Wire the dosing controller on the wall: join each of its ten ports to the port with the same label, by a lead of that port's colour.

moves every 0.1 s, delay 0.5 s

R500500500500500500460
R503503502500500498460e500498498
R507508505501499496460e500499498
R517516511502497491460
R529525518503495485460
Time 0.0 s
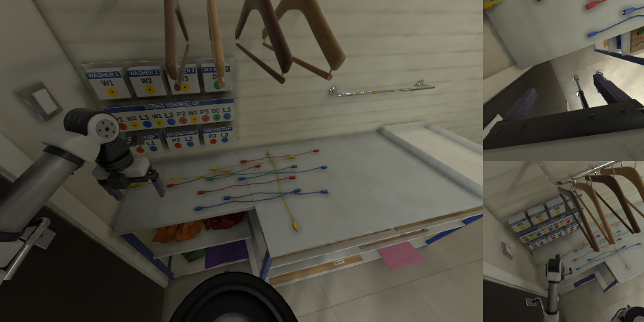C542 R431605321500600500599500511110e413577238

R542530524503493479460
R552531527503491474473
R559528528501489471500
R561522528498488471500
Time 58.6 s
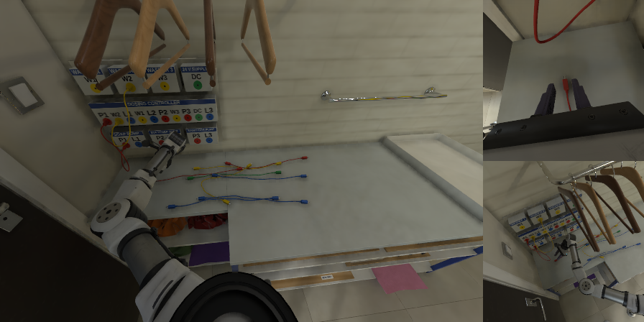C542 R396643380431571485478500598032e430599298

R500509500
hold
hold
hold
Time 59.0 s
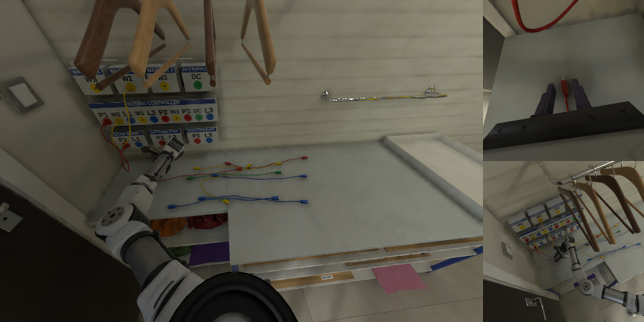C542 R392652379431571485478500598032e431603298

hold
hold
R499499500
hold
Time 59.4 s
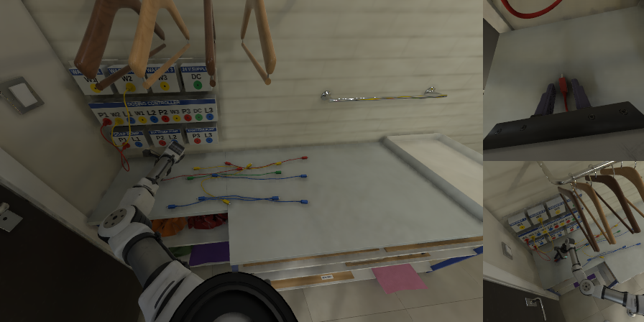C542 R392655379431571485479500598032e431605297

hold
hold
R500500500500500500468
hold
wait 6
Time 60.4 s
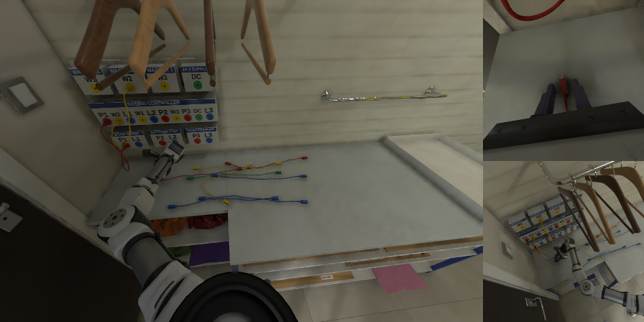C542 R392655379431571485479500598032e431605297

R500497500
R500490500e498493501
R500480500500503500500e493486495
R500470501500510500500
R500467503500518500500
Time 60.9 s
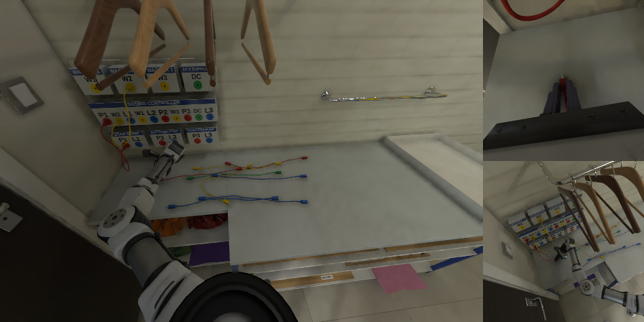C542 R392655379431571485479500598012e431605297

R500470504500525500500
R501473505500530500500
R503475504500531500500e480487462
R505475503500531500500e483487463
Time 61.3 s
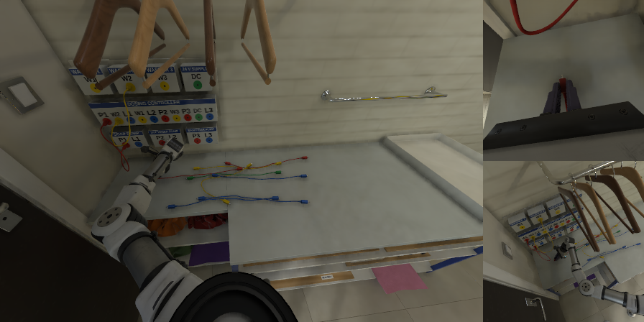C542 R392649379430571488482500598012e430602297

R507476502500531500500e485488462
R510478500500531500500e487490461
R514481498500531500500e489493461
R519485496501531500500e492498463
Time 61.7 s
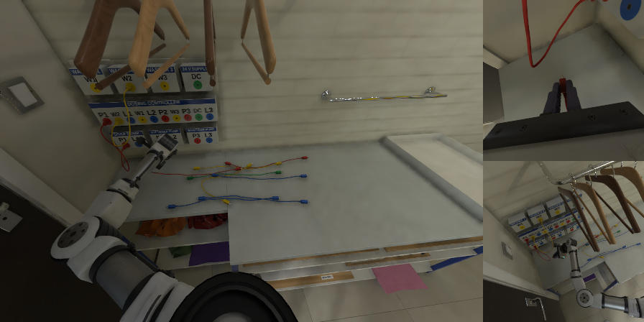C542 R392636381431571514520500598012e422597285

R524492495501531500500e494501464
R523498502500531500500
R517501514500531500500
R510500526500530499500
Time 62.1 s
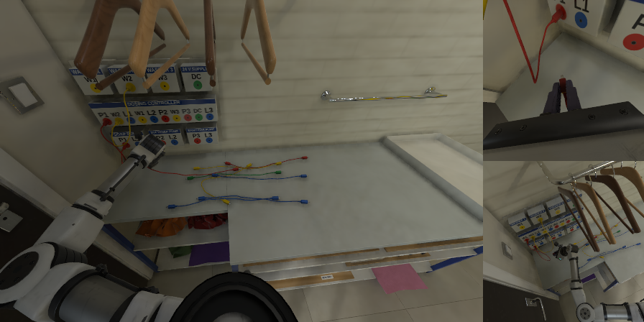C542 R396627381443571542560501580012e415592269

R505500535500529499500
R501500542500522500500e506500535
R497501546500511500500e509496543
R496501541
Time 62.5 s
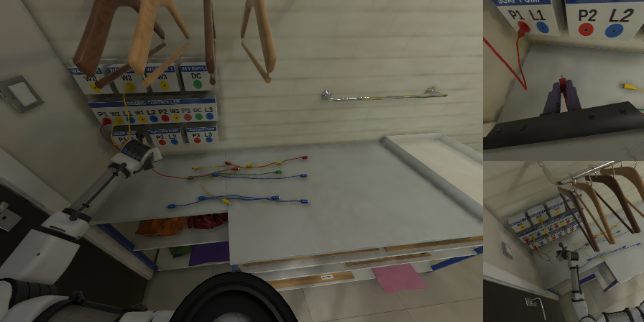C542 R405623381467570563589501546012e413591255

R497501529
R498500516501500501500
R499500506
hold
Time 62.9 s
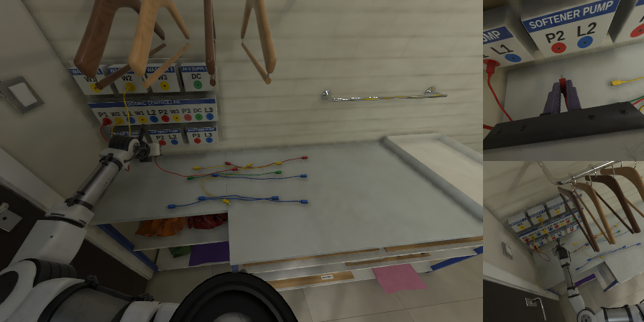C542 R407624396492571570599500511012e414593263

hold
hold
hold
R499499505
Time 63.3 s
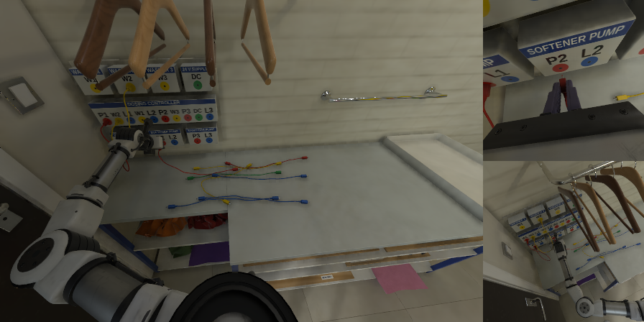C542 R406624407493570571599500510012e417592276

R498498510499500500500
R499499512
R500501511
R500501510
R499500510
R499500512
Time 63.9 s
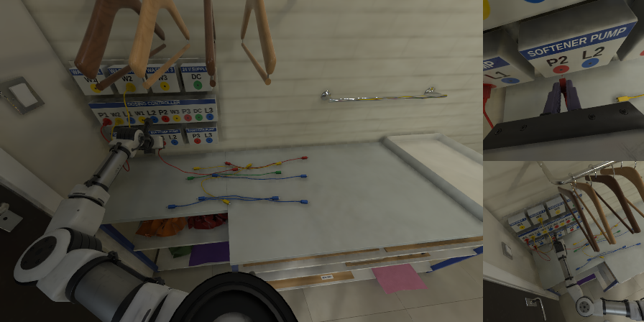C542 R405624409493570571599500510012e418592276

R498500513
R499500510
R499500508
R499500504e499499497
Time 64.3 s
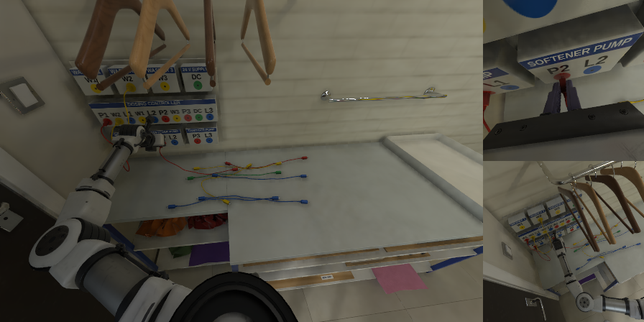C542 R405624412493572569599500510012e420592282

R500500500e497498494
R500500499
hold
hold
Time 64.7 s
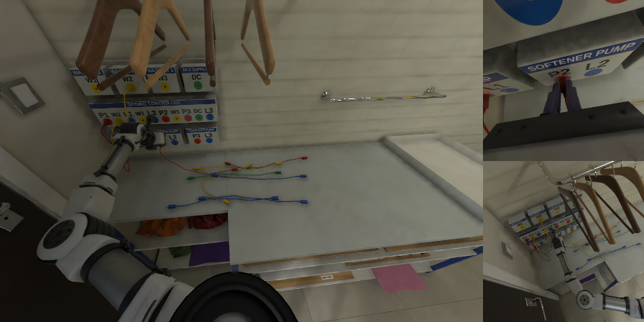C542 R405624414493573568600500510012e421591285

R500500500500500500520
hold
hold
hold
